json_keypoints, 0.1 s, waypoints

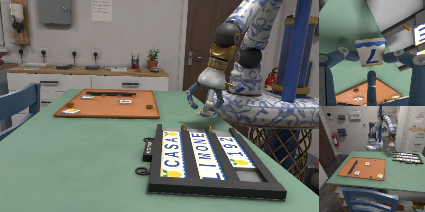R 357 322 49, 22 -6 -97, 91 37 18, 43, tips 0 -33 134, 26 17 133, -22 12 130. Base. Camera 593 1081 259, -12 -96 -24, -99 12 4
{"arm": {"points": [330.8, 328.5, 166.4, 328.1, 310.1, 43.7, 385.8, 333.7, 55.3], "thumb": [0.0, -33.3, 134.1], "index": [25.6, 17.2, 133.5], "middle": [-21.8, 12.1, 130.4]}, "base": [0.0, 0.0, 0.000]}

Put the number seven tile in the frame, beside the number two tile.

{"arm": {"points": [307.6, 394.1, 159.3, 322.2, 368.6, 40.4, 357.1, 401.9, 47.6], "thumb": [0.0, -28.6, 132.3], "index": [20.6, 10.6, 130.5], "middle": [-22.2, 12.4, 130.3]}, "base": [0.2, 0.2, 0.001]}
